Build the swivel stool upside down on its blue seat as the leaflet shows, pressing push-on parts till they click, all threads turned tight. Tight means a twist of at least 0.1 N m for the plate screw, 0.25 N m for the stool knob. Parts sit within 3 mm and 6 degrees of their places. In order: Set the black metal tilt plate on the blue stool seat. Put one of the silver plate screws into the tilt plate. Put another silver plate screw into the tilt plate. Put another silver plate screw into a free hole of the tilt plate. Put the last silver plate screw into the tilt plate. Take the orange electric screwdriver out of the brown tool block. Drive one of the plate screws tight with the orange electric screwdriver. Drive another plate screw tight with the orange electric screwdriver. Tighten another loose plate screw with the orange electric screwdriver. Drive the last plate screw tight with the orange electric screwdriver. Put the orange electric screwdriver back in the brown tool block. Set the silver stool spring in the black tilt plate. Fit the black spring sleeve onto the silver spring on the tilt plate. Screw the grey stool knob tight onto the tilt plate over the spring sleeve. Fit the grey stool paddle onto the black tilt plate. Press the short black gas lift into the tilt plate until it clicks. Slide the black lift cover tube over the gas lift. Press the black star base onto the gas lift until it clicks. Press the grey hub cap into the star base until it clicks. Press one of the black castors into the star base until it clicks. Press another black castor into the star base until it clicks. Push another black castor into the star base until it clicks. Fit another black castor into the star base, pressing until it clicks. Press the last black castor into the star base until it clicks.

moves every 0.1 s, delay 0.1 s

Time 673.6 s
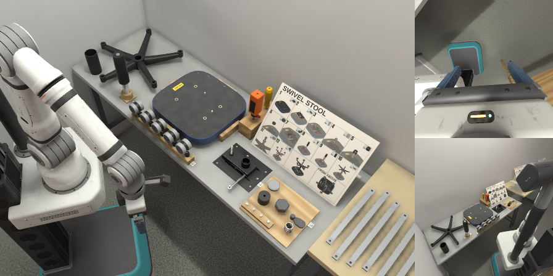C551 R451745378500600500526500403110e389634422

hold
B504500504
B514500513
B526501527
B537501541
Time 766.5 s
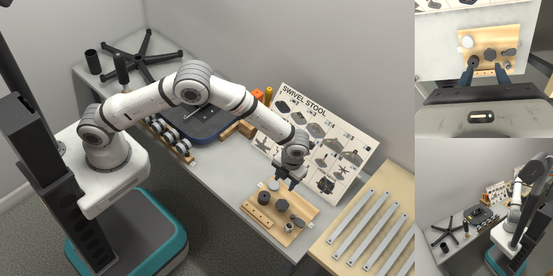C551 R568783422500600500571500429050e490674438

R510533445
R509534452
R507532467
R504526481
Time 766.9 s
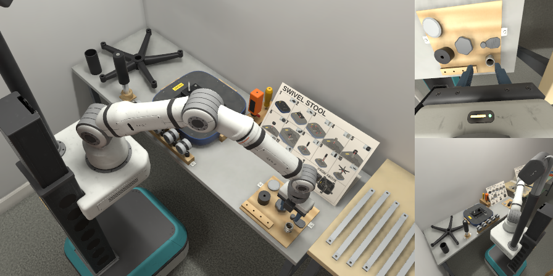C551 R572796401500600500571500429050e496688426

R502518493
R501511498
R500505500
R500502500500499500500
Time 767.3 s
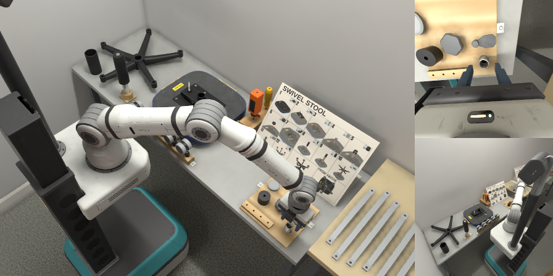C551 R573803397500600500571500429050e499695422

R500500500
R500500500
hold
hold
hold
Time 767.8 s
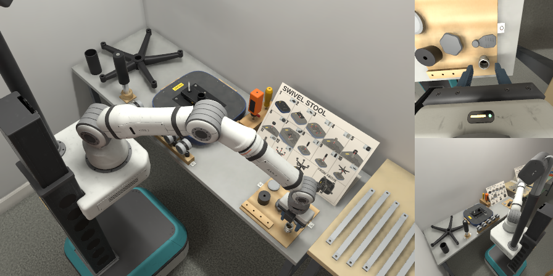C551 R573803397500600500571500430050e499695422

R500507500
R500516501
R500523501
R500523501
R500516500
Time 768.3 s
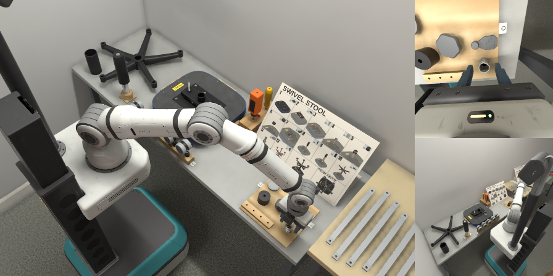C551 R573809398500600500571500430050e500698422

hold
hold
R499499500500500500460
R500500500500500500460
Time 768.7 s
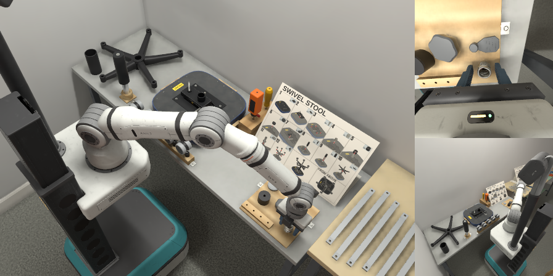C551 R573813398500600500571500430050e501701422

R500500500500500500460
R500500500500500500460
R500500500500500500463
hold
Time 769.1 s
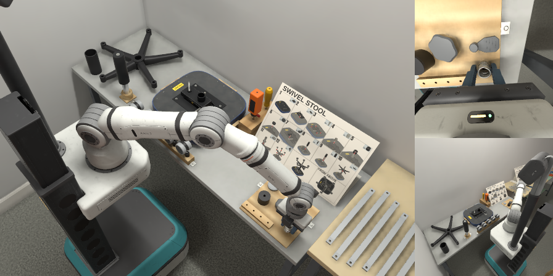C551 R573813398500600500571500430030e501701422

hold
hold
R500489500
R499477502
R494466511
